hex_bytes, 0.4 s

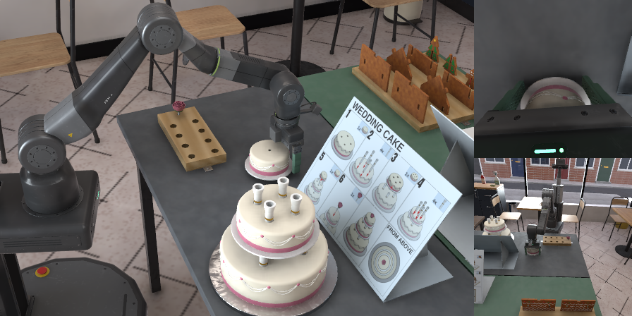R 143 1111 1500, 4 100 2, 43 0 -90, 101. Base. Camera 1913, 0 60 80, 100 0 0

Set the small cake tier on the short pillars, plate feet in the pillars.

5E581A7ED8027F577D174800800800
